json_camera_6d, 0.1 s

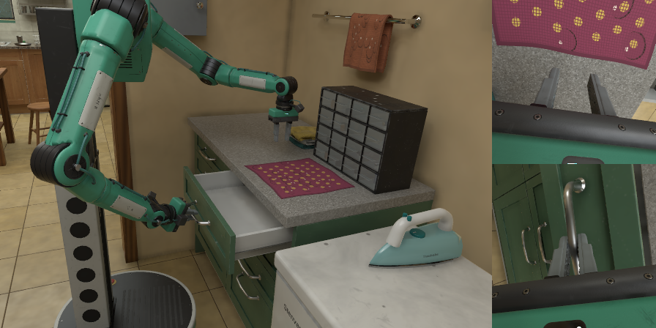R -191 183 1358, 53 12 84, 46 -87 -16, 12. L 143 -104 1519, -5 93 37, -92 11 -38, 39. Base. Camera 1485, 5 -92 -38
{"right": {"position": [-0.191, 0.183, 1.358], "rotation": [-0.713, -0.473, 0.517, 0.462, -0.872, -0.160], "gripper": 0.012}, "left": {"position": [0.143, -0.104, 1.519], "rotation": [0.389, 0.358, -0.849, -0.920, 0.106, -0.377], "gripper": 0.039}, "base": [0.000, 0.000, 0.000]}

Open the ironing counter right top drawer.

{"right": {"position": [-0.211, 0.183, 1.351], "rotation": [-0.714, -0.479, 0.510, 0.465, -0.870, -0.165], "gripper": 0.009}, "left": {"position": [0.143, -0.104, 1.519], "rotation": [0.389, 0.358, -0.849, -0.920, 0.106, -0.377], "gripper": 0.039}, "base": [0.000, 0.000, 0.000]}
